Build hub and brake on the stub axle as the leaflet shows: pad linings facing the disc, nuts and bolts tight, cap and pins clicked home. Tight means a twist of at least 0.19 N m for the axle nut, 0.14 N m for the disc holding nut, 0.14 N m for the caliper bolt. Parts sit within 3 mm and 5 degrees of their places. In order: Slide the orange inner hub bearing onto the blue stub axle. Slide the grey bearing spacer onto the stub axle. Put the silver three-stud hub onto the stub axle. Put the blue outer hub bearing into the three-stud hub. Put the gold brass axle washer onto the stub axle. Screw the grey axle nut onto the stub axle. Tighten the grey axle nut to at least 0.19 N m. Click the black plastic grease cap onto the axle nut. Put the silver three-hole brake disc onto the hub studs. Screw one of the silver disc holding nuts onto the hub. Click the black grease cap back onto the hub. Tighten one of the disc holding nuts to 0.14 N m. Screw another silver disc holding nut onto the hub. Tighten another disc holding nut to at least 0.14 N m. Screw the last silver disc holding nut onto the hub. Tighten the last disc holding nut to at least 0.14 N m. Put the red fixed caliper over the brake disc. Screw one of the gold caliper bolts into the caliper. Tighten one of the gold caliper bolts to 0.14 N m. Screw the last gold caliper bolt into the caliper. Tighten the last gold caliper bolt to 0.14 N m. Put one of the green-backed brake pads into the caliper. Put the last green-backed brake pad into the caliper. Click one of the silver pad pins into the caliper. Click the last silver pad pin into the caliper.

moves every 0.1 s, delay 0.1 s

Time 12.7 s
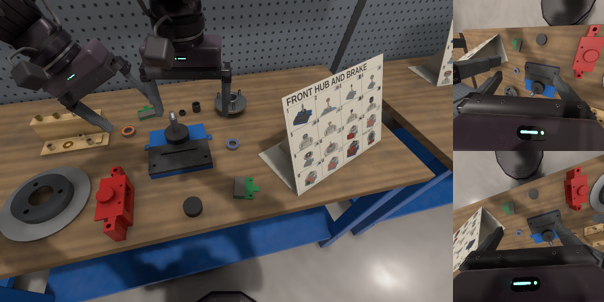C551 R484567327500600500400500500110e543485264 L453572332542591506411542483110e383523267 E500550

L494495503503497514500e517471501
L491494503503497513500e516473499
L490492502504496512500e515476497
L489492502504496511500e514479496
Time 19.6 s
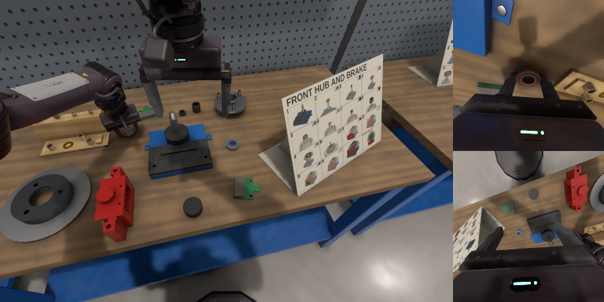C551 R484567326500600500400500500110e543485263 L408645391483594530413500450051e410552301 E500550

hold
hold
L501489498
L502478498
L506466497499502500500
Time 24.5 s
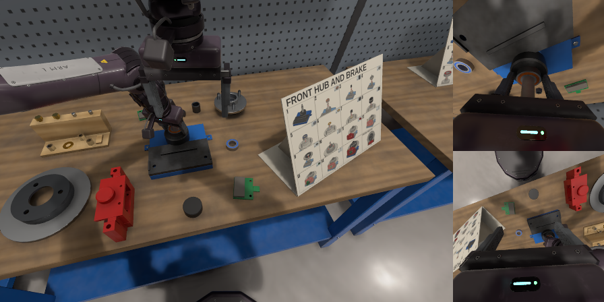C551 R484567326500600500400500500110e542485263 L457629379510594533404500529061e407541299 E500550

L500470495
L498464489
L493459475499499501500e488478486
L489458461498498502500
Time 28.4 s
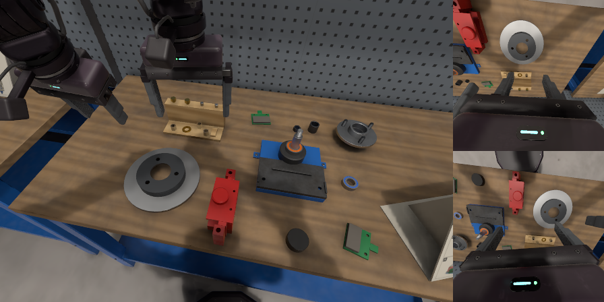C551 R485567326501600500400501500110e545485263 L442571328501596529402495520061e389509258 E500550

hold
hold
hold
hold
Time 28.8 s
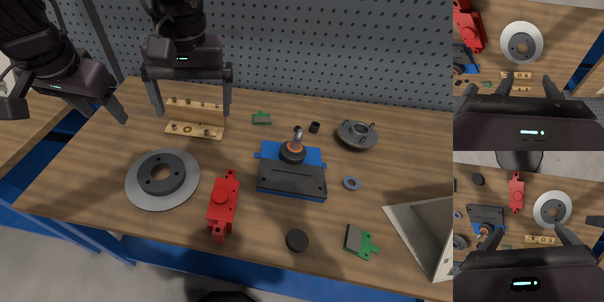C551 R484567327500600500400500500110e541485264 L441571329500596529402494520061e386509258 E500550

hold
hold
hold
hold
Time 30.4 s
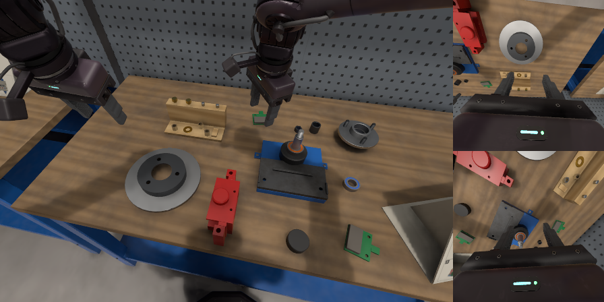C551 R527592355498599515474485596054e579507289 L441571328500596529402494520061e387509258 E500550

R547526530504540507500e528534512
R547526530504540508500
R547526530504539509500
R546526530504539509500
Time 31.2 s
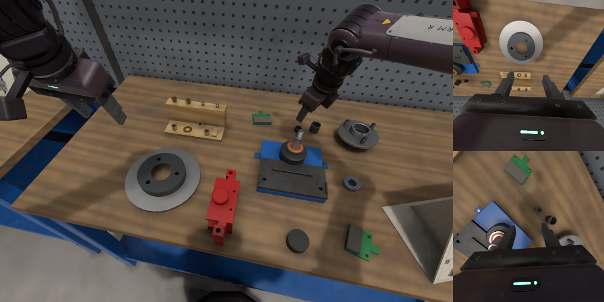C551 R568616382497596528584487553054e596533294 L441571328500596529402494520061e387509258 E500550

R537524525503531511500
R528523520503524508500
R515520511503514505500
R504515504502505502500
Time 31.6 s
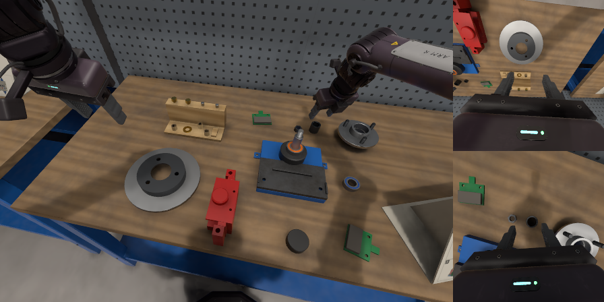C551 R584628392497594533599499512054e596543297 L441571328500596529402494520061e386509257 E500550

R500507501
R498501500501500500500
hold
hold
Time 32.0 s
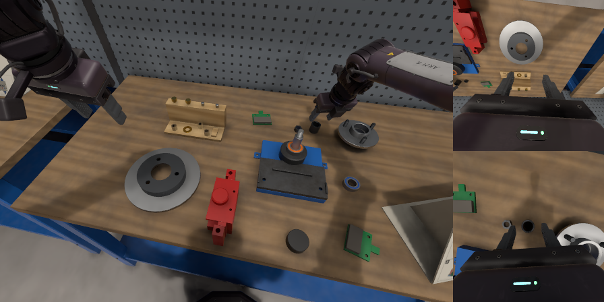C551 R584631393497594534600500509054e596545297 L441571328500596529402494520061e387509258 E500550

hold
hold
R500498498
R499498497
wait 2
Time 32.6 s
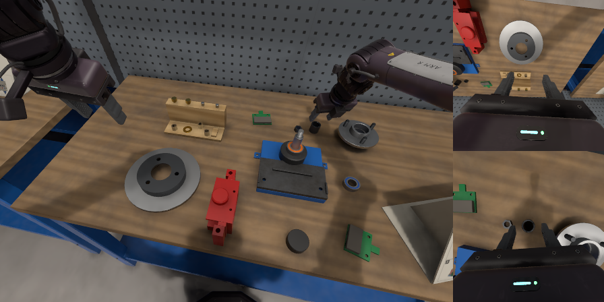C551 R584631393497594534600500509054e596544297 L441571328500596529402494520061e387509258 E500550

hold
R500506499
R500513500
R500519500
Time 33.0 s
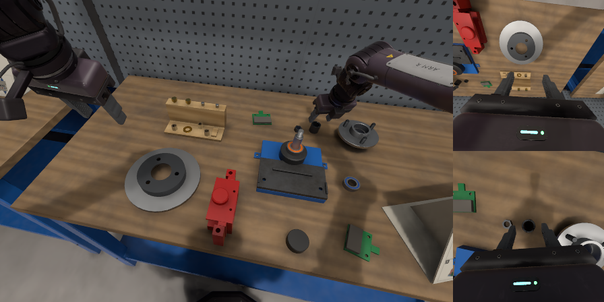C551 R584634393497594534600500509054e595546298 L441571328500596529402494520061e387509258 E500550

R499521500500500500500
R499518498
R500511499500500500500
R500504498
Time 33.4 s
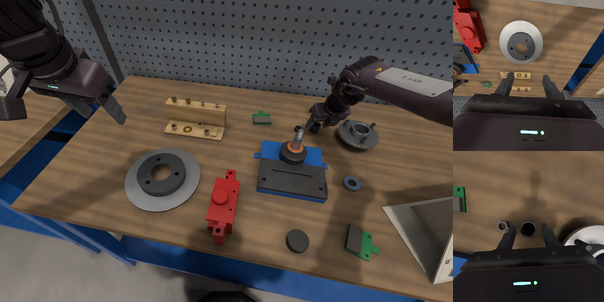C551 R584641393497594534600500509054e594550299 L441571328500596529402494520061e387509258 E500550

R500500498
hold
R500499499500500500460
R500499499500500500460
R500499498500500500460
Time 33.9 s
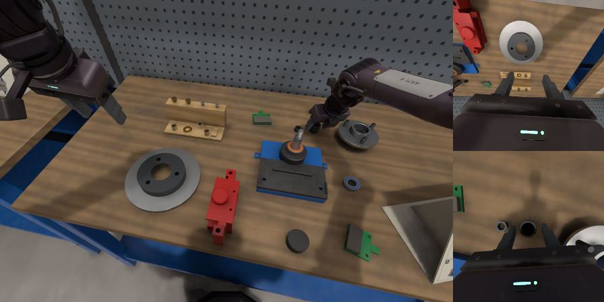C551 R584642394497594534600500510054e593551299 L441571328500596529402494520061e387509258 E500550

hold
hold
R500499499500500500460
R500499499500500500490
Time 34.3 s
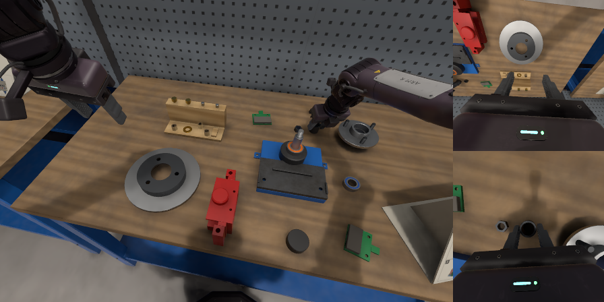C551 R584642393497594534600500510033e593551299 L441571328500596529402494520061e387509258 E500550

R499499498500500500490
R499499498500500500490
hold
hold
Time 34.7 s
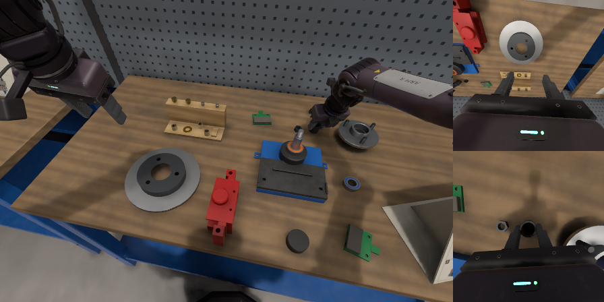C551 R584642394497594533600500510033e593551299 L441571328500596529402494520061e387509258 E500550

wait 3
R500491498
R500481498
R498468496500498500500
R494458491500496500500
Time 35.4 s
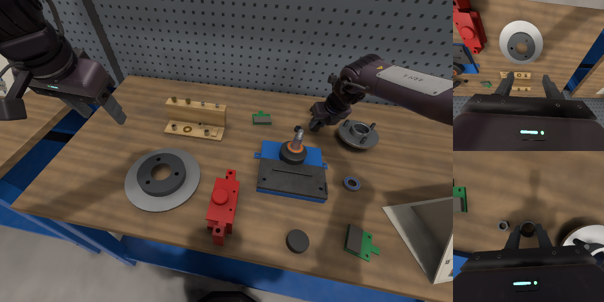C551 R584637393497594533600500510033e595546297 L441571328500596529402494520061e387509257 E500550

R490449487500493500500e506470492
R487445483499491500500
R485443481498490499500
R483446479498488500500
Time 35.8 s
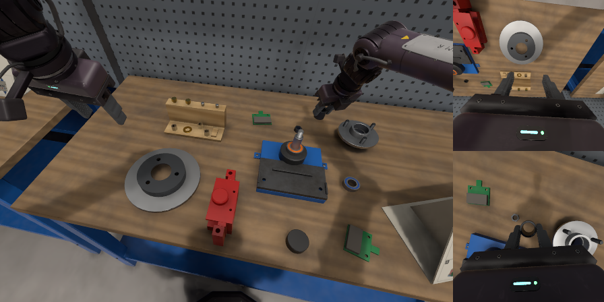C551 R579615388493594532598500521033e599533292 L441571328500596529402494520061e386509258 E500550

R477457472499483500500
R470471462499478500500
R465484456499475500500
R464494455500473501500
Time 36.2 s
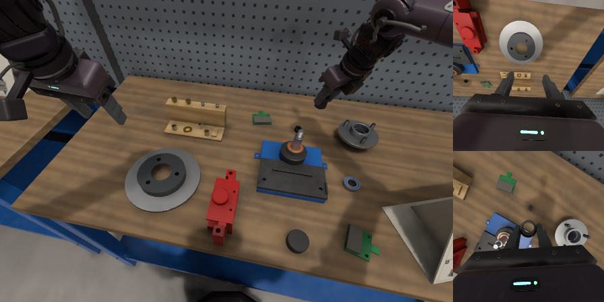C551 R568598374485595528588500547033e606526283 L441571328500596529402494520061e387509258 E500550

R467503459501476502500
R473508467501481502500
R484511480500488501500
R493513491500494501500
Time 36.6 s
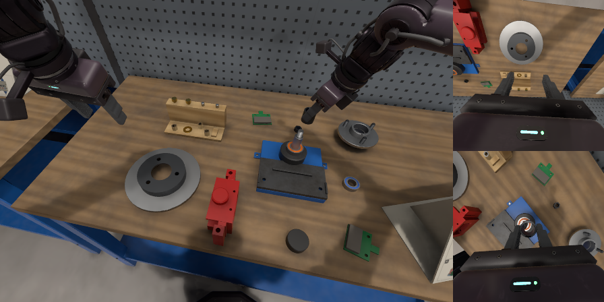C551 R555600359476594523568500573033e611528279 L441571328500596529402494520061e387509258 E500550

R497510497
hold
hold
R500498498
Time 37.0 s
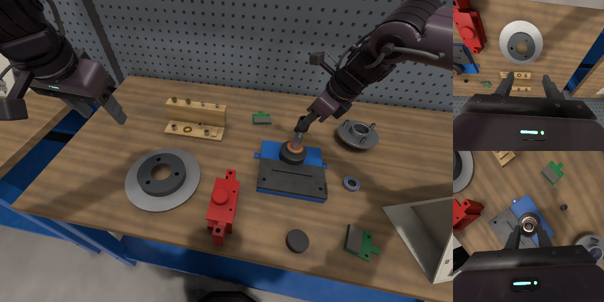C551 R554603358474594522566500575033e611529279 L441571328500596529402494520061e387509258 E500550

R500499498
R500503499500500499500
R500506499e495497504
R499508499e496499504
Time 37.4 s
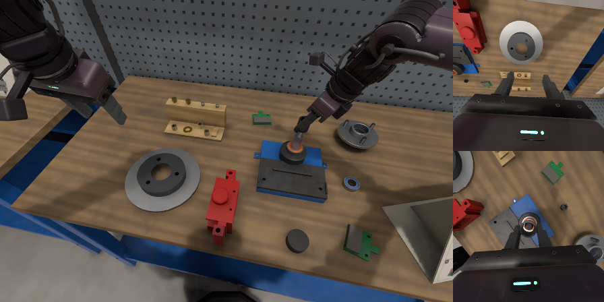C551 R554605358475594522566500575033e611529279 L441571328500596529402494520061e387509258 E500550

R499509498
R500514498
R501519498
R500523498
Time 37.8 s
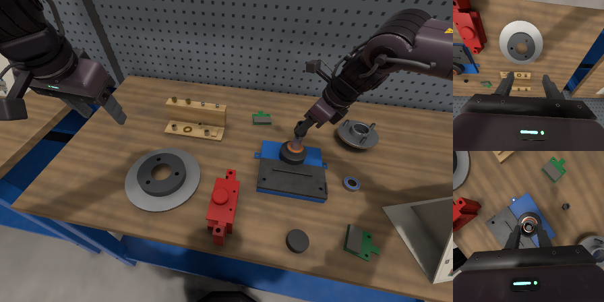C551 R554610358475594522566500575033e611531280 L441571328500596529402494520061e387509258 E500550

R500525499
R500521499
R500515498500500500500
R499509498
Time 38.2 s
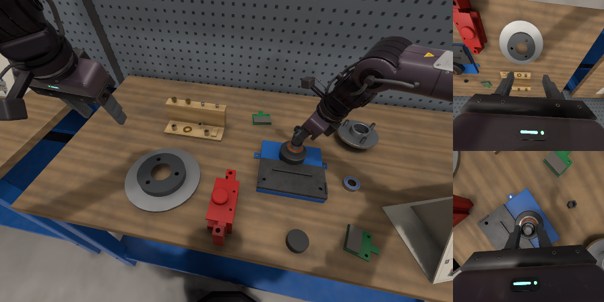C551 R554620358475594522566500575033e611535281 L441571328500596529402494520061e387509258 E500550

R500506499
R500503499
hold
hold
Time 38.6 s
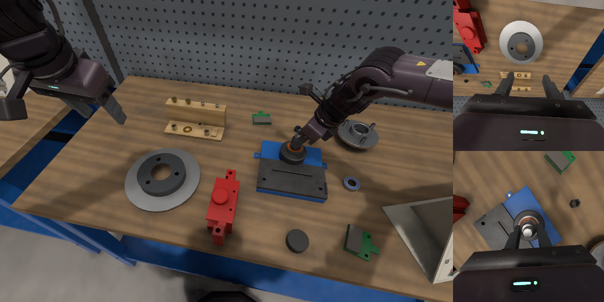C551 R554623358475594522566500575033e611536282 L441571328500596529402494520061e387509258 E500550

R499499499500500500510
hold
hold
hold
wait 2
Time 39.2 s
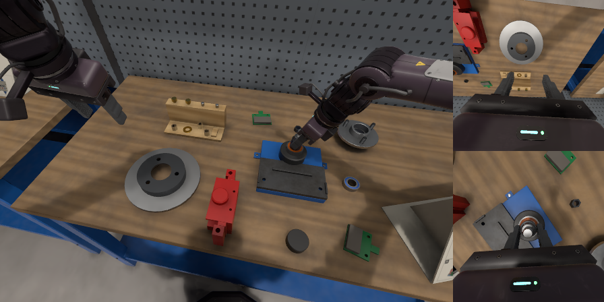C551 R554623358475594522566500575043e611536282 L441571328500596529402494520061e387509258 E500550

hold
R501499499
hold
hold
hold
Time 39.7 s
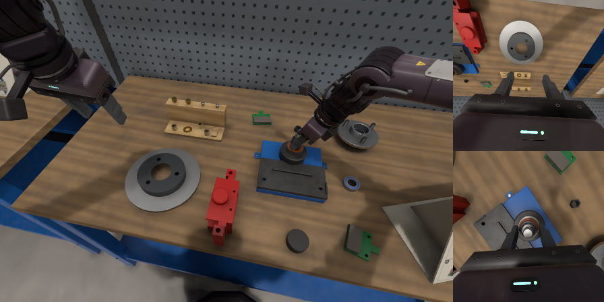C551 R554623358475594522566500575043e611536282 L441571328500596529402494520061e387509258 E500550

R500491499
R500482499
R500474498
R502472497500501500539
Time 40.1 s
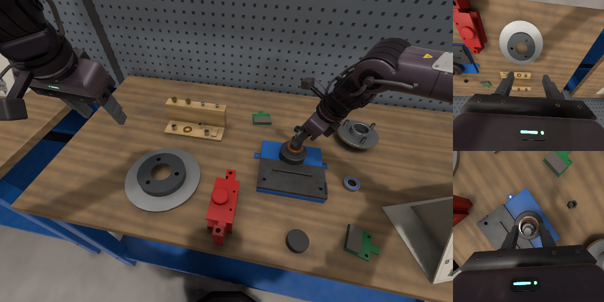C551 R554616358475594522566500575043e611533281 L441571328500596529402494520061e387509258 E500550

R513476493499505500500
R528485487498510499500e511495483
R542494482498515499500e518501475
R550501479498518499500e521508471
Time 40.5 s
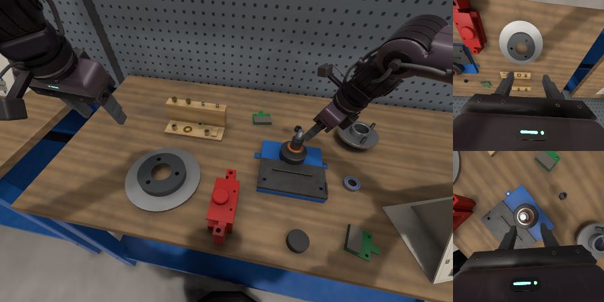C551 R565609353479595524576501565064e617532272 L441571328500596529402494520061e387509258 E500550

R555505484499521498500
R556505492499523498500
R554505504499525499500
R552506515500525499500
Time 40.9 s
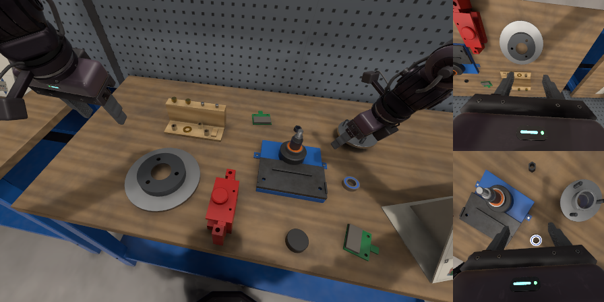C551 R589612350489596528594500535082e623537262 L441571329500596529402494520061e386509258 E500550

R547506527501525499500
R541504537502524499500e487494524
R533503544503521499500e480492534
R527503546503519499500
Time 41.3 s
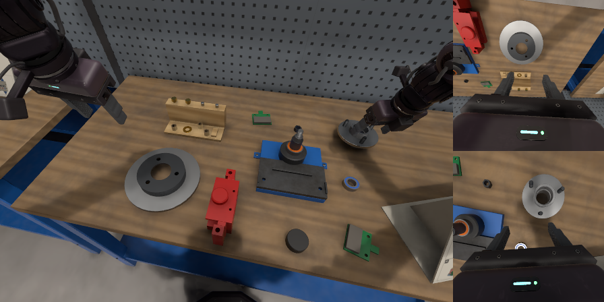C551 R608614365500595531600500499082e619536271 L441571329500596529402494520061e386509258 E500550

R520506541503516500500
R515510532503512500500
R508512519502507500500
R502512508
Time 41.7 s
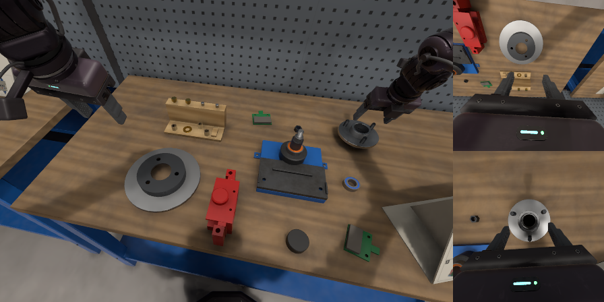C551 R616619379506594533598500480082e611538282 L441571328500596529402494520061e386509257 E500550

R499507501
R499501499501500499500
R499499499
hold
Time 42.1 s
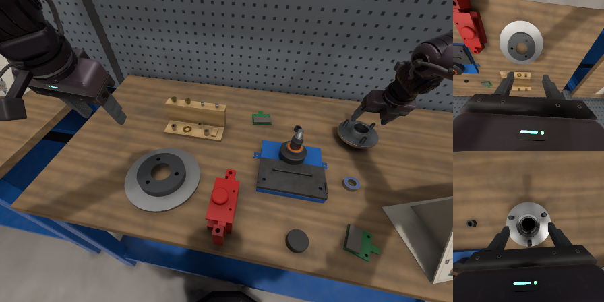C551 R616621380507594534598500480082e611539283 L441571328500596529402494520061e386509258 E500550

hold
hold
R499504499
R498510499
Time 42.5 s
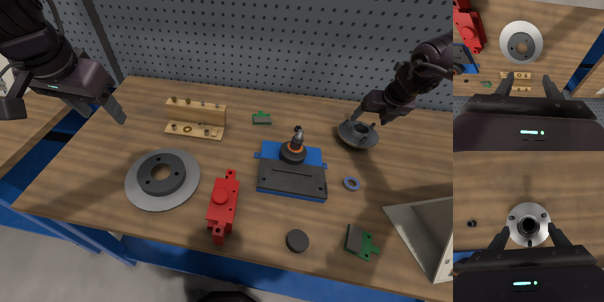C551 R616622380507594534598500480082e611539283 L441571328500596529402494520061e386509258 E500550

R498516499
R498519500
R499519499
R499516499
